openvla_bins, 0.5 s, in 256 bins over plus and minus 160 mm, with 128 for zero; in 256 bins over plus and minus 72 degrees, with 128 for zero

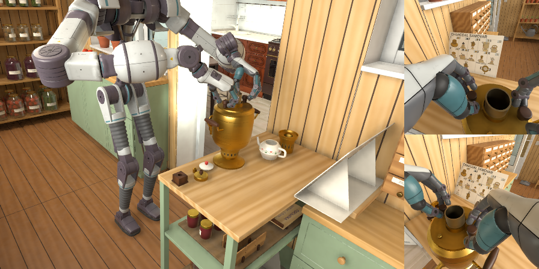R 92 -138 1225, 16 61 78, 90 23 -37, 28, tips 21 34 153, 34 82 154, 9 82 154. L 184 -171 1301, -16 99 -1, -97 -15 18, 28, tips 21 -34 153, 34 -82 155, 9 -82 154. Base. Camera 708, 5 -90 -43

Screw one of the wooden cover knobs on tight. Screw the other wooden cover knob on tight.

129 128 127 129 109 119 59 128 128 128 128 128 128 128 128 128 127 128 128 129 108 118 59 128 128 128 128 128 128 128 128 128 128 128 128
